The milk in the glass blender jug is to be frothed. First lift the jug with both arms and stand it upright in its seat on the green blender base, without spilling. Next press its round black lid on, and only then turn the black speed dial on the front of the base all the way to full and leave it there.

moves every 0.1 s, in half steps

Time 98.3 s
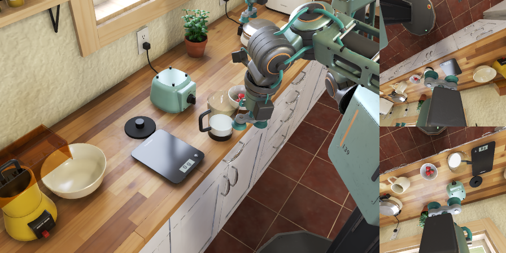C544 R548621503496600501437498423040e590564442 L535624382496600507402497481040e595570332

hold
R490508503501504502500
R477522509501510506500
R455542514501520509500
R434558522500530512500
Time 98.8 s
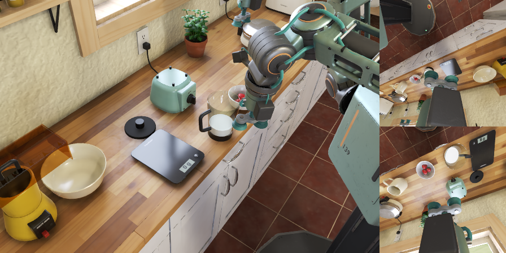C544 R541627505492600501429495430040e586565443 L535624382496600507402497481040e594570332

R423566526501534513500
R422570529502536511500
R424570528501536509500
R424570528499538510500
R425570530498538508500
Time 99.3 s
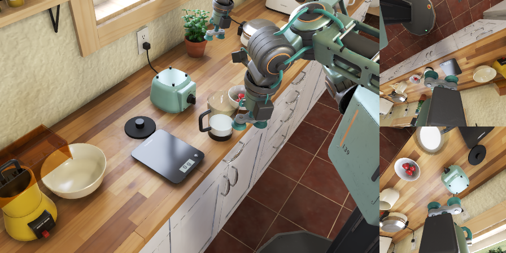C544 R520646513484599505411488457040e572572451 L535624382496600507402497481040e594570332

R426572532499538505500
R426574532498538504500
R425574530497538502500
R425572530497536502500
R423570531496536500500
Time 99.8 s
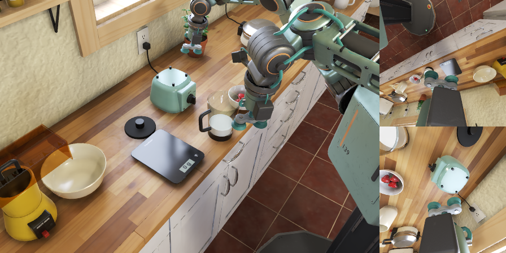C544 R501665522485599507402486489040e558584465 L535624382496600507402497481040e594570332

R426568527495536499500
R431568521495534496500
R449558516495528496500
R470544508495520496500
R488526503499512498500
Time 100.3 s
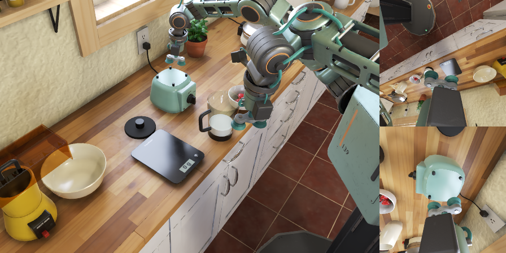C544 R487680527491600505402491515040e549599479 L535624382496600507402497481040e594570332

R497510499500506500500
R499500498
hold
hold
R495514499
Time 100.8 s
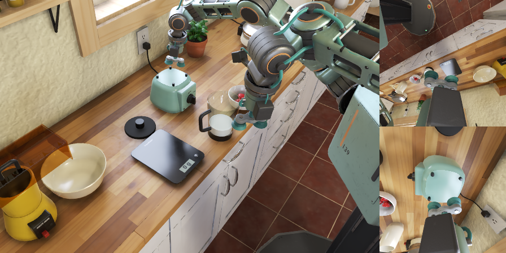C544 R487681526491599505402490516040e549600480 L535624382496600507402497481040e594570332

R489534497
R485550497
R482552497500500500460
R487548498
R496540498
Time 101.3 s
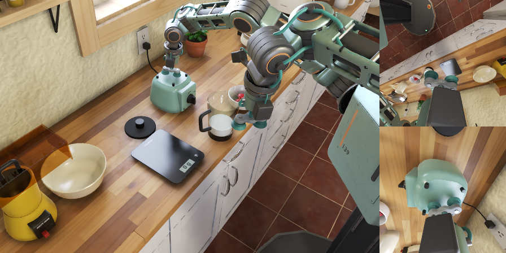C544 R483693526491599505402491516040e544608481 L535624382496600507402497481040e594570332

R502530499
R502522499
R500514500
R500508500
hold
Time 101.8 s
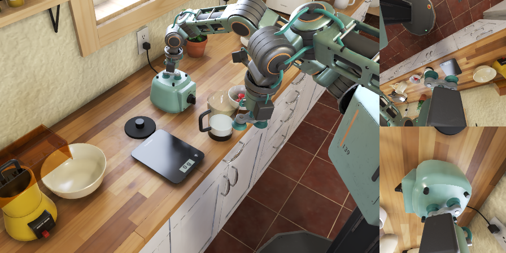C544 R483697526491599505402490516000e543611481 L535624382496600507402497481040e594570332

hold
hold
hold
R500488500
R501474497
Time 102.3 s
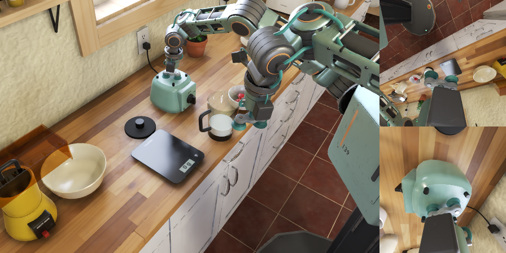C544 R483697526491599505402490516000e543610481 L535624382496600507402497481040e595570332

R506468490500504500500
R512466477500508500500
R524466461501512502500
R532468447500514500500
R536458442499518498500
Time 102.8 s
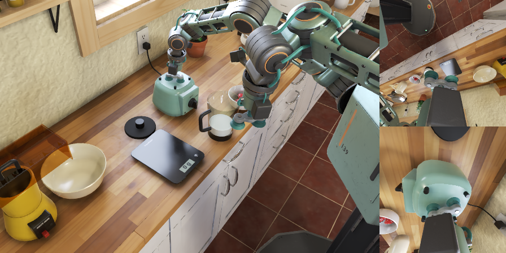C544 R487695518491599506404490527000e544604474 L535624382496600507402497481040e595570332

R533462446499518498500
R529472458499514498500
R523484468499508498500
R514492480497504499500
R507502489
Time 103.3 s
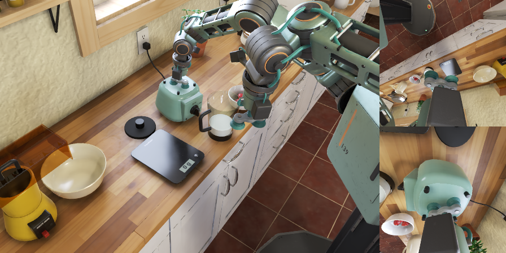C544 R491695510491599508407488535000e546598464 L534624382496600507402497481040e595570332

R507502496
R506496499
hold
R508496498
hold
hold
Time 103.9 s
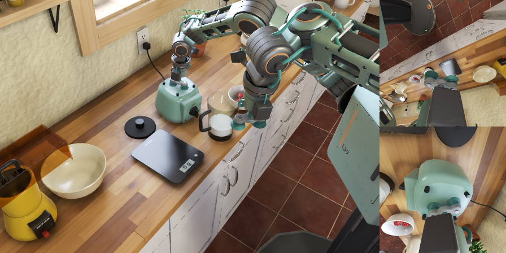C544 R491695510492599508407490535000e545600465 L535624382496600507402497481040e594570332

R509484499494500497500
R510472497489500493500
R510462497487502489500
R508456493489500488500
R509462492491500492500
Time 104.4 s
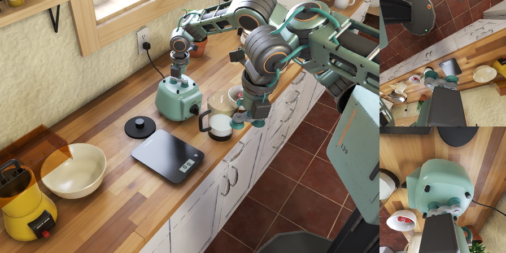C544 R491693511498600503407497536000e546599469 L534624383496600507402497481040e595570332

hold
hold
hold
hold
hold
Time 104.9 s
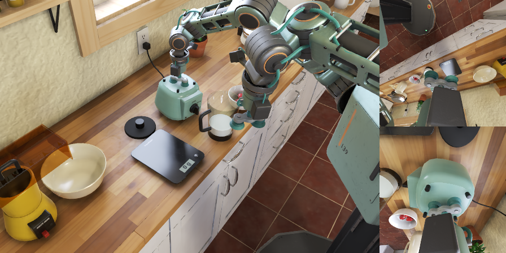C544 R492692511499600502407498536000e547598469 L534624383496600507402497481040e595570332

hold
R507490489
R509500488
R509504488
R505502493
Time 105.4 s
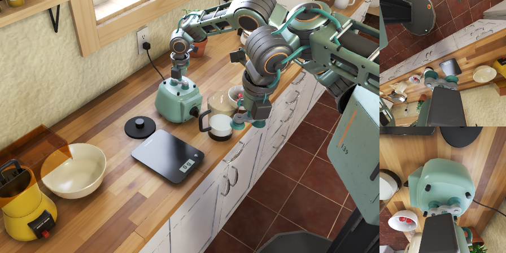C544 R492694510499600502407498536000e546600469 L534624382496600507402497481040e594570332

R502502496
R500506500
R503506501
hold
hold
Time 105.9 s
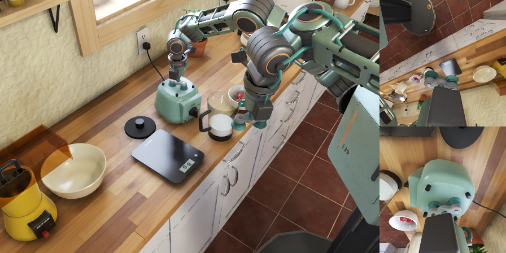C544 R491695509501600501407501536000e545602471 L535624382496600507402497481040e594570332

R506504499
R506518499498500504530
R504516502 L505504504504504502500
R502512503497500502500 L504514511507508508500
R502502503489500502500 L502524520512512514500
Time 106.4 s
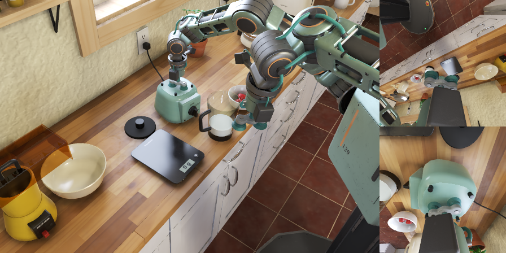C544 R490696510501600499407501536040e544603472 L536627384492599511401494485040e593570329

R499482503483502503500 L505530525516514516500
R500464500473504502500 L509536527519516517500
R502456499466504501500 L508540525517518518500
R503456501463504500500 L506542527517518518500
R502462503462506499500 L504546528517518518500
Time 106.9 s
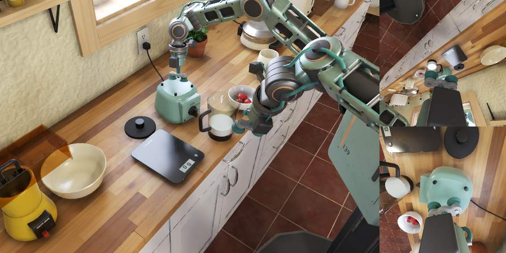C544 R491687510499596473408510538040e552601490 L537637390480594528402480498040e587577315

R501470502463508496500 L503548526519518517500
R501476502462508494500 L504550523516518516500
R503482501464508493500 L504550523516518516500
R503486501464510493500 L504552523517520518500
R503490501464510493500 L504552523517518518500
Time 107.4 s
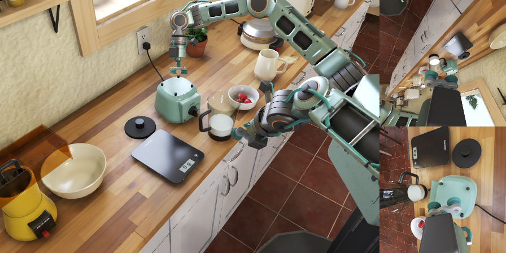C544 R491681510500582443412528539040e561612512 L538651397473585545407464510040e580585306

R503492501465510492500 L502552524517518518500
R505494501466512490500 L503554526517518518500
R507494500465514488500 L503554526517518518500e461554485
R507496500467514487500 L502552527516518519500e461558488
R507496500469514486500 L503552529516518519500
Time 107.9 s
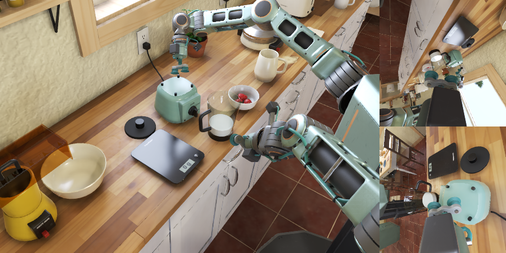C544 R493680511500561421421548537040e568628525 L539665404469572562417448519040e571598302

R509496499469514486500 L505552532517516518500
R509496499469514486500 L503550533517516518500
R511496498469516483500 L504550535516516519500
R512496497473516481500 L506548538517514520500
R517496497473516481500 L507548540517514520500
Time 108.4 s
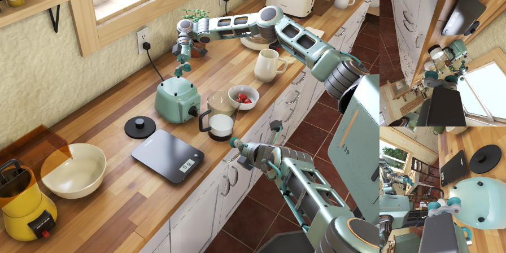C544 R495679510495537407435569531040e575640532 L540679414468556576430431521040e561615303

R520494498475518480500 L509546543518514522500
R523494496476518479500 L511542547518512522500
R527496494476518479500 L515538549516510523500
R533496493476520479500 L517536553516508523500
R538496494478522478500 L518532559517506525500
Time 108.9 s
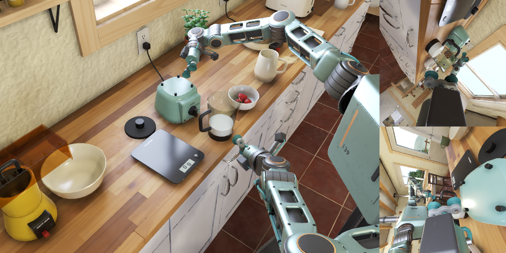C544 R501679509485520403452584525040e588646539 L542688426466539586446417517040e554637309

R545498494481522479500 L522528561515502526500e483598542
R552502493481522479500 L524524562513500527500
R559508491482524478500 L524518562512496528500
R567512489484524477500 L523514560509492527500
R577518490485526479500 L521512557506490527500
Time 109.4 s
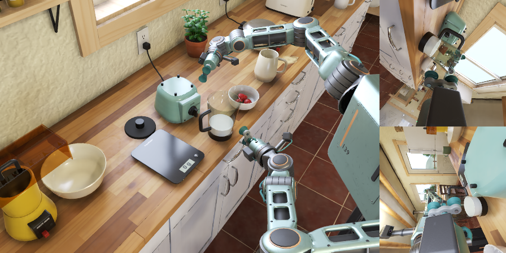C544 R517681506464507407478596516040e612654544 L549695444457519588470405505040e551660324

R585522488486528480500 L518508552504488528500
R593526485487528482500 L514506545503484526500
R598532485488528484500 L509504539501482525500e515554574
R598538485489530485500e637532462 L504506530497482523500
R595542484491530489500e631530451 L500504523498482520500
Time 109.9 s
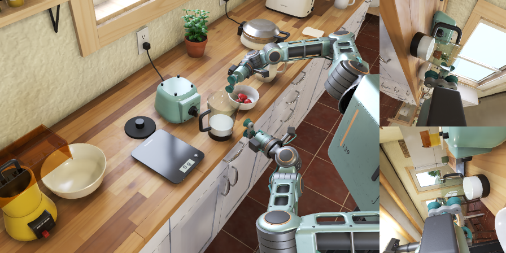C544 R542689502440504420496600508040e648664539 L551697455442507581491400502040e554673343

R583542480492530491500 L497502515497484515500
R566538478493528492500 L496502509497488511500
R536528479494522494500
R512516484495516496500e527504482
R499506491496508498500e509498495
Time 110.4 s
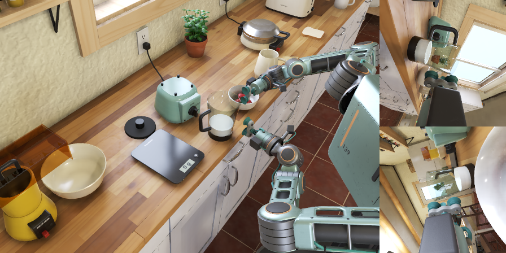C544 R554697497425504434503600503040e669668528 L551697456436504577498400503040e556676350

Re503494501
R500500500500500500500
R500500500 L500500500
R496502498 L497500502
R485508486 L487506514500498500500
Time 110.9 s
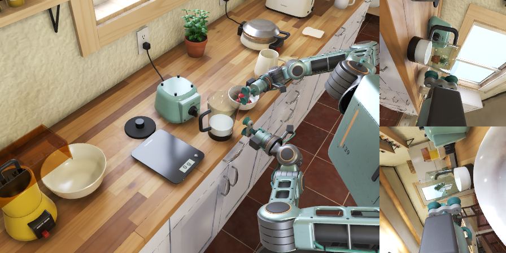C544 R553697497425504434503600502040e669668528 L550697457436504577498400503040e556676350

R471514470500500500460 L477510527500496500460
R464518466 L470512536500496500500
R464518466 L470510536500496500500
R471510470 L477506527
R478500478 L482500520
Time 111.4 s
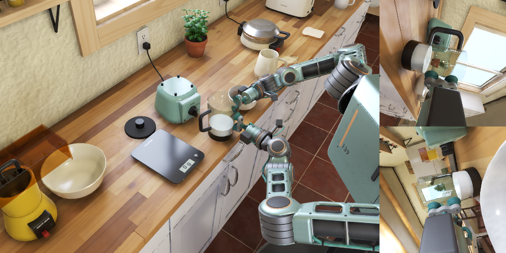C544 R544701489425504434503600502000e660673531 L543700466434504575498400503000e558678356

R483496482 L486496515
R488498486 L488498511
R493498492 L492498507
hold
hold
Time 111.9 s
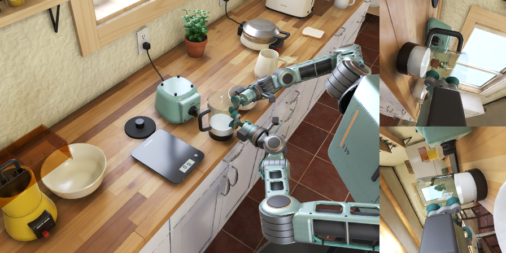C544 R542701486425503434503600502000e657674533 L540699468434504575498400503000e559678357

hold
R500488500 L503488501
R500474500 L503474501
R500454500499502503500e511496496 L502456499
R499438498497504506500e517500493 L501440497501502502500
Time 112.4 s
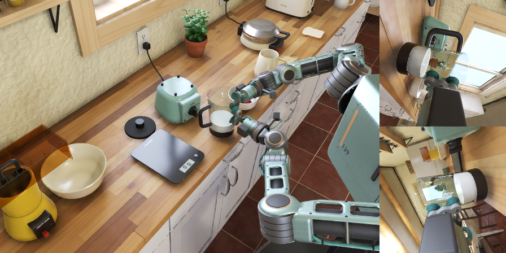C544 R542695487425503434503600502000e658673532 L541693468434504575497400503000e558676356

R498422497493510511500e522508487 L496426498501508502500
R498410497488516516500e526518480 L492418498502514499500
R494404497486518520500e518526480 L486414499502516499500
R488404500487518521500e507530484 L479414500503518501500
R476408507487518521500 L467420507501518502500
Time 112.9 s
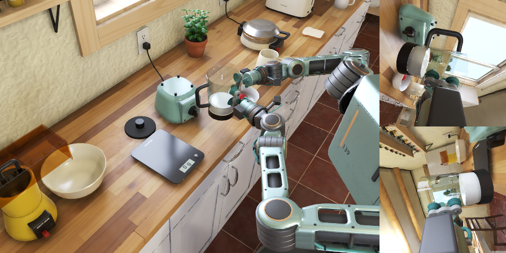C544 R541672486417488445490599493000e663676529 L537671468444504583498400503000e553668347

R463418512487518521500 L452428514500518500500
R447440519485518522500 L439450522500516500500
R435462524487518521500 L427472526500516500500
R428478528491518517500 L420488530500516500500
R427490529494518513500e427530510 L419498531500516500500
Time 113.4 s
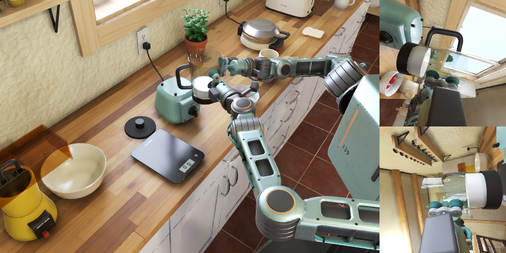C544 R525661492413472460475596489000e649683532 L518661475458504591497400503000e552659348

R427496529496518509500e429524509 L419502531499516503500
R428496528497516506500e430514511 L420502530499514503500
R438496524498510504500e442504511 L434502526498508501500
R452496521e454500508 L452502521
R475494512 L477502511
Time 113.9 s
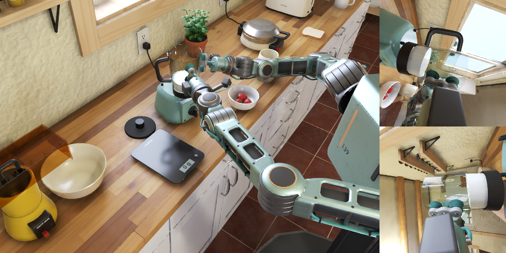C544 R509661499410471468472596490000e633685535 L501662482467504594498400504000e555656362

L495500503
hold
R502494499
L500504500
R499502503 L500508500
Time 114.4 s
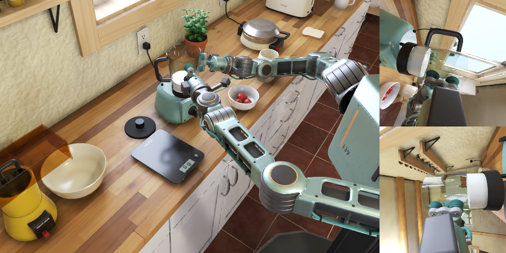C544 R509661499410471468472596490000e632685536 L500661482467504594497400504000e555656364

R499506503 L500512500
R499504503 L502510499
R499498505 L502504499499500503530
R496496509
R492496518 L501500495
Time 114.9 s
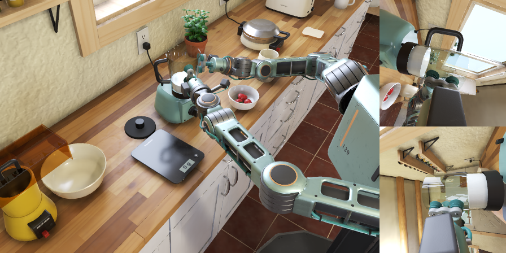C544 R508663500410471467473596489000e632685536 L500663482467504594498400504000e556657364

R478500550500504507500 L506502478496496500500
R464502581 L505500453489494497500
R467504586503506510500 L496498414484492493500e472480408
R478502554 L506494402483494491500
R490504519 L503492394483494491500
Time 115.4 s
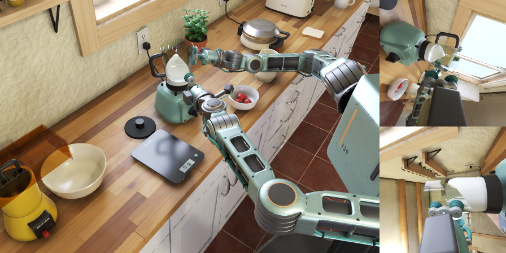C544 R501664516410470468471595491000e628683537 L502663467462516591493401514040e551654348

R501510502 L501490391485494490500
R502516496499502505500 L499492394485494490500
R502520499e501522490 L495494396482492489500e501468414
R500520500497502506500e501522490 L494498397481492488500
R502514499e499520491 L494498395481490488500
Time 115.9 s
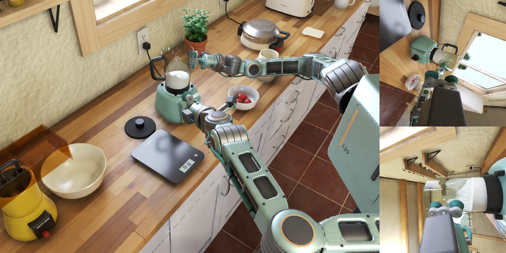C544 R501669516411467469469595490000e628686536 L501661440458532585482405527040e550645324

R501510497e500510496 L494498395480488486500
Re501510495 L493500396479488487500
R499510498499500503500 L492502398477486488500
L492502398478486490500
L494498402482486492500
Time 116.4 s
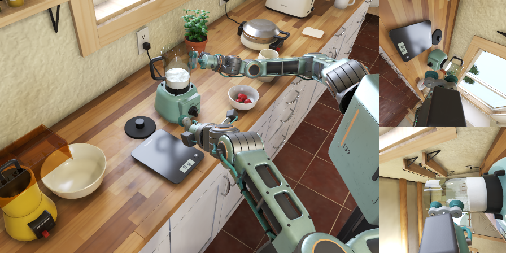C544 R501669516411467469469595490000e627686536 L500661413452551572469414541040e554635307

L493498409484486493500
L496500429488488495500
L497500451492492498500
L497500474
hold
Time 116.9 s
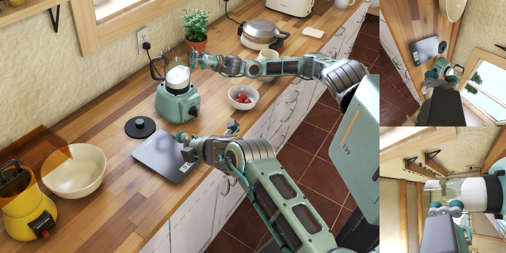C544 R502669516411467469469595490000e627686536 L499661399449557564464418544040e559629298

hold
hold
hold
hold
hold
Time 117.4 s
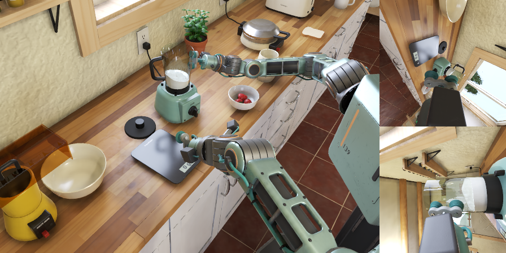C544 R501669516411468469469595490000e627686536 L499661399449557564464418544040e559629298

L496502500
hold
hold
L497500499
hold
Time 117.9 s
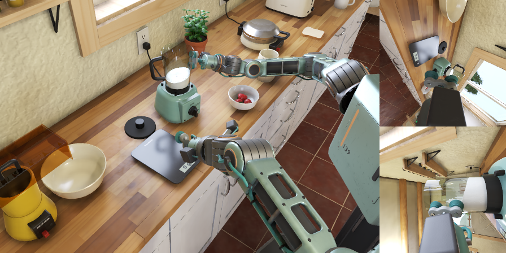C544 R502669516411468469469595490000e627686536 L499661399449557564464418544040e559629298

hold
hold
hold
hold
hold
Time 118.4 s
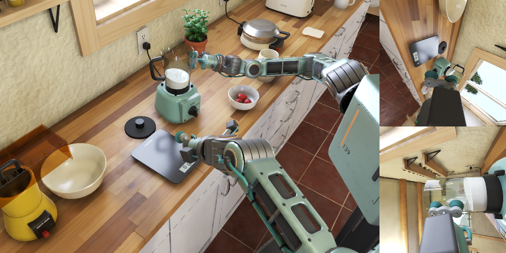C544 R502669516411468469469595490000e627686536 L499661399449557564464418544040e559629298

hold
hold
hold
hold
hold
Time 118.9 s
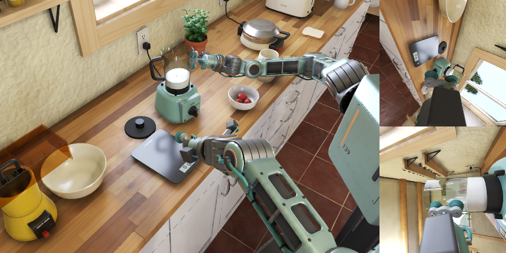C544 R502669516411468469469595490000e627686536 L499661399449557564464418544040e559629298

hold
hold
hold
hold
hold
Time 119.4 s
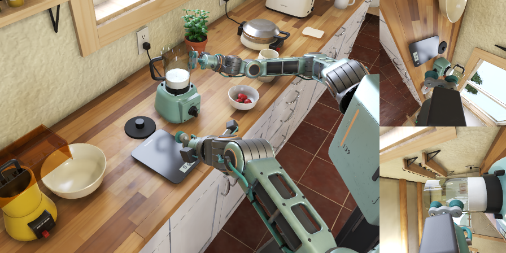C544 R502669516411468469469595490000e627686536 L499661399449557564464418544040e559629298

hold
hold
hold
hold
hold
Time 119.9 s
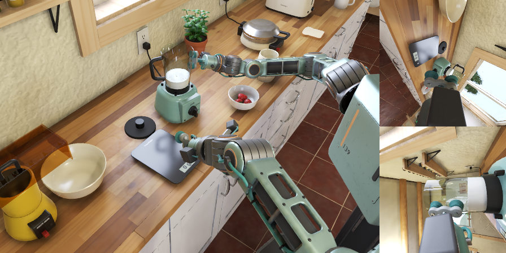C544 R502669516411468469469595490000e627686536 L499661399449557564464418544040e559629298

hold
hold
hold
hold
hold
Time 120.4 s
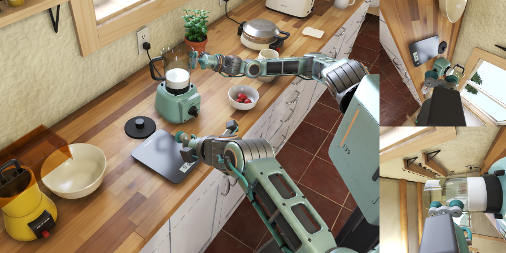C544 R502669516411468469469595490000e627686536 L499661399449557564464418544040e559629298

hold
hold
hold
R499510498500500500530
R502506496502500499500
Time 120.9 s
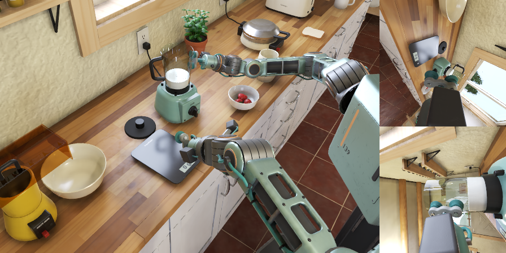C544 R501669516411468468470595490000e627685536 L499661399449557564464418544040e559629298

R518506492505504497500
R537508481512506493500
R547512450520508486500e549484501
R545514418528508481500e541478504
R529518402531506477500e513470511
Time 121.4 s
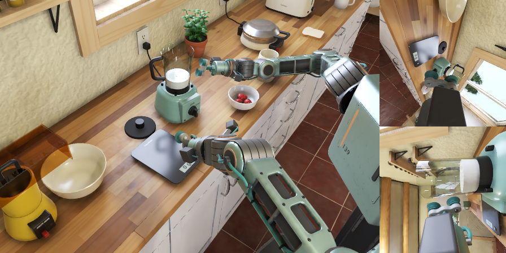C544 R511672503406484470481598508040e637682536 L499661399449557564464418544040e559629298

R508522398531504477500e480468517
R491526401531502477500
R479526408531500477500
R468528417533498476500
R459526425533498476500
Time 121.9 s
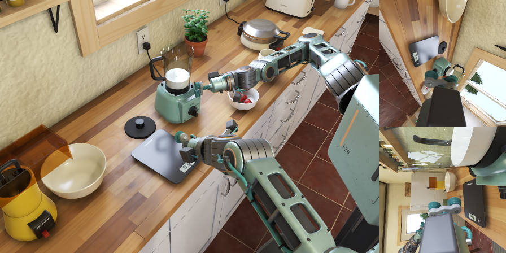C544 R506679479405512471501593536040e621669542 L499661399449557564464418545040e559629298

R450526434530498476500
R444528443530498476500
R440528452531496477500
R436526458531496477500
R434528469532496475500
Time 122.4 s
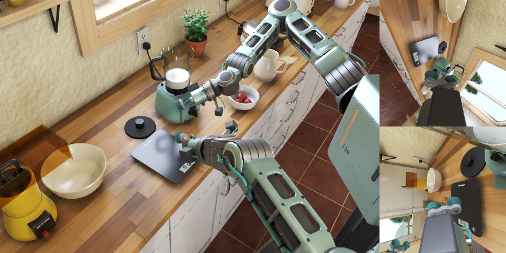C544 R490686466411539476518578560040e585634536 L498661399449557564464418545040e559629298

R430526478531494473500
R430526487529494474500
R430526495529494474500
R430528503529492474500e434462423
R432526510529492474500e440476424
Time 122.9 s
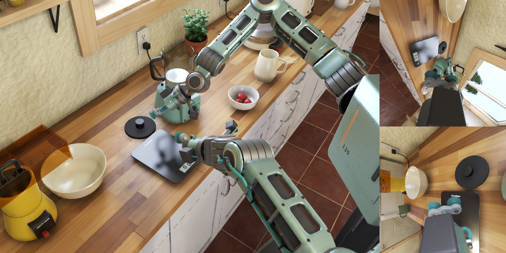C544 R470693464425565484529553579040e562616515 L498661399449557564464418544040e559629298

R435528519528492472500
R435526524526492473500
R441526530523490473500
R446526534523488473500
R452528542522488471500
